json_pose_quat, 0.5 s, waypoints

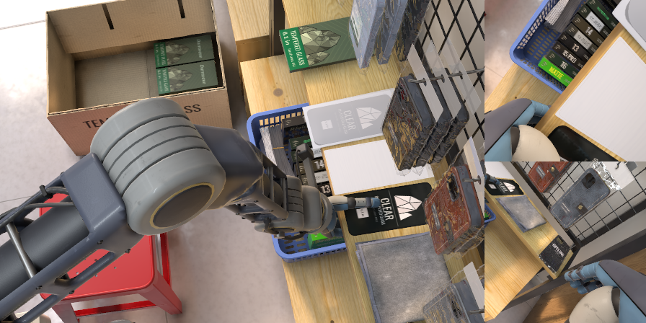R 563 -6 788, 0 0 -100, 100 0 0, 81, tips 13 -10 103, 18 89 104, 3 90 105, -11 90 102. L 799 321 602, 97 1 -26, 26 0 97, 41, tips 12 -12 105, 18 -66 105, 4 -65 105, -10 -66 102. Camera 588 41 1553, 2 39 -92, 98 -18 -5
{"right": {"position": [0.563, -0.006, 0.788], "rotation": [0.001, -0.707, -0.707, 0.001], "gripper": 0.081, "thumb": [0.013, -0.010, 0.103], "index": [0.018, 0.089, 0.104], "middle": [0.003, 0.090, 0.105], "ring": [-0.011, 0.090, 0.102]}, "left": {"position": [0.799, 0.321, 0.602], "rotation": [0.428, 0.561, 0.562, 0.432], "gripper": 0.041, "thumb": [0.012, -0.012, 0.105], "index": [0.018, -0.066, 0.105], "middle": [0.004, -0.065, 0.105], "ring": [-0.010, -0.066, 0.102]}}

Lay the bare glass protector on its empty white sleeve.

{"right": {"position": [0.563, -0.006, 0.789], "rotation": [0.000, -0.707, -0.707, 0.001]}, "left": {"position": [0.797, 0.321, 0.595], "gripper": 0.030, "thumb": [0.013, -0.016, 0.104], "index": [0.017, -0.066, 0.106]}}
